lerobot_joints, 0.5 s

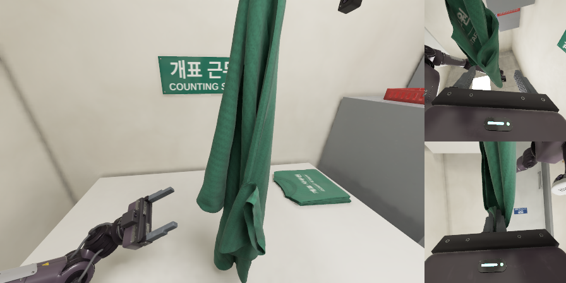R joints 146 17 -106 33 -32 108 100, 446 -54 781, -27 85 -44, -95 -30 0, 4. L joints 85 76 -126 118 55 46 73, 427 134 330, 19 -88 44, 91 33 26, 88. Torso joints 705. Base. Head 3 24. Camera 148 6 651, 91 5 -41, 5 -100 0
{"right_j1.pos": 146.2, "right_j2.pos": 17.1, "right_j3.pos": -106.2, "right_j4.pos": 33.4, "right_j5.pos": -31.6, "right_j6.pos": 108.4, "right_j7.pos": 99.5, "right_grip.pos": 3, "left_j1.pos": 85.1, "left_j2.pos": 76.3, "left_j3.pos": -125.7, "left_j4.pos": 117.6, "left_j5.pos": 55.1, "left_j6.pos": 45.6, "left_j7.pos": 72.6, "left_grip.pos": 80, "t1.pos": 705.2, "forward.pos": 0.0, "left.pos": 0.0, "turn_left.pos": 0.0, "pan.pos": 3.1, "tilt.pos": 23.9}

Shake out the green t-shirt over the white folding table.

{"right_j1.pos": 146.2, "right_j2.pos": 16.9, "right_j3.pos": -106.2, "right_j4.pos": 33.0, "right_j5.pos": -31.5, "right_j6.pos": 108.6, "right_j7.pos": 99.7, "right_grip.pos": 5, "left_j1.pos": 70.7, "left_j2.pos": 67.6, "left_j3.pos": -120.9, "left_j4.pos": 118.4, "left_j5.pos": 69.2, "left_j6.pos": 35.4, "left_j7.pos": 55.0, "left_grip.pos": 69, "t1.pos": 704.5, "forward.pos": 0.0, "left.pos": 0.0, "turn_left.pos": 0.0, "pan.pos": 3.0, "tilt.pos": 24.1}
